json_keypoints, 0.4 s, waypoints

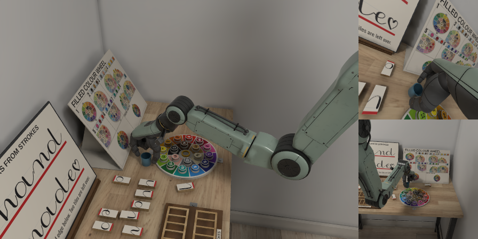R 638 176 41, 0 0 -100, 97 24 0, 32, tips 19 21 148, 19 92 150, 8 52 89, -13 48 80. Base. Camera -24 707 815, 56 -59 -59, -72 -70 2
{"arm": {"points": [637.2, 175.8, 161.4, 612.3, 170.0, 41.3, 662.7, 182.2, 41.5], "thumb": [19.1, 21.1, 148.1], "index": [19.4, 91.6, 149.7], "middle": [8.2, 52.5, 89.4], "ring": [-13.2, 48.1, 79.7]}, "base": [0.0, 0.0, 0.000]}

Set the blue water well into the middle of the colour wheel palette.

{"arm": {"points": [635.8, 174.3, 161.8, 614.5, 169.4, 41.7, 657.9, 180.0, 41.9], "thumb": [19.2, 27.0, 148.6], "index": [20.0, 84.2, 149.2], "middle": [7.4, 52.0, 89.5], "ring": [-13.2, 48.1, 78.9]}, "base": [0.3, 0.0, -0.001]}
